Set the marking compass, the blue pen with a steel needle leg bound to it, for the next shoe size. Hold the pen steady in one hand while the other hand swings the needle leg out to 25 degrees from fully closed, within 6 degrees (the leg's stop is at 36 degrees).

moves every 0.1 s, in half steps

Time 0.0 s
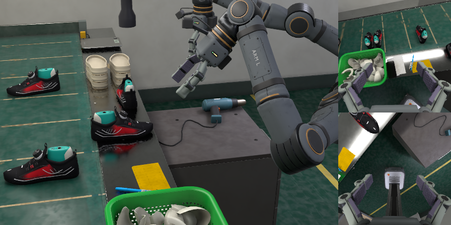C525 R527635652500600500554500584106e604602639 L505612520433573489491506599106e569628477

R506500500 L503498500
R506494500e499500501 L503492500
R506482500e499486501 L503480500e499484501
R506462500e499468501 L504462502e499466501
R507444499e494462502 L504444502e501450499
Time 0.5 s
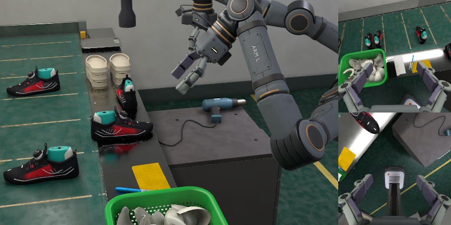C525 R527632653500600500554500584106e604600639 L505608520433573489491506599106e569626477

R507432499e491462505 L504430502e509436495
R506430500e491462505 L504426502e512430492
R506432500e494456502 L503428500e510432494
R506440500e499446501 L503434503e500442500
R506452500e506426495 L503446503e488454508
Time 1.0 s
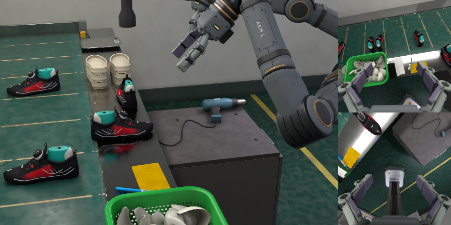C525 R527618652500600500554500584106e603590640 L505594520432573490491506599106e570612476

R506468500e507440496 L503464503e485470508
Re504466496
L503494500
hold
hold
hold
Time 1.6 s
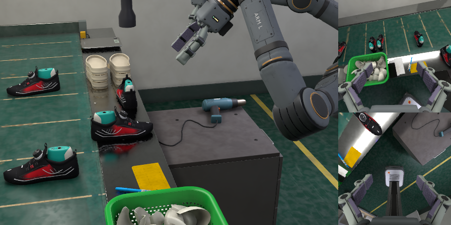C525 R527615652500600500554500584106e604582639 L505592520433573489491507599106e569608477

L488508511500502503490
L472520522501502504479e499502501
L450540537501504504500e507496496
L436556546501506507472e500498500
L425574554501508507500e500496500
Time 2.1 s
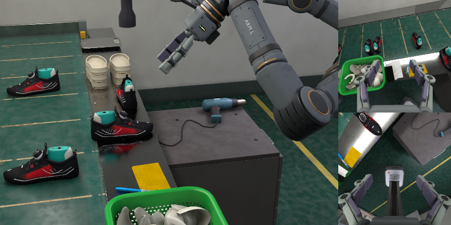C525 R527615652500600500554500584106e604582639 L496599526431572491493506600075e569608477

L419590559502510509485e493504504
L421602562502510509500e491514505
L427612562504512510485e478542514
L436620560504514507500e482538510
L444628558504516507485e484554512
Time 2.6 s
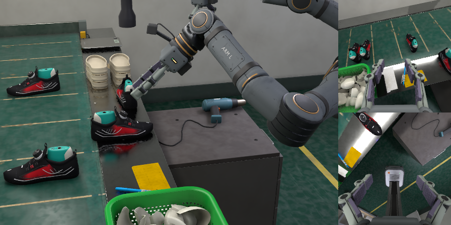C525 R527615653500600500554500584106e604582639 L480621538427568497500504600053e566612478

L456632553504516507500e491540508
L467638551505516506484
Re500500500 L479640546504516504500
L490644543504518504500
L501646537505518503500
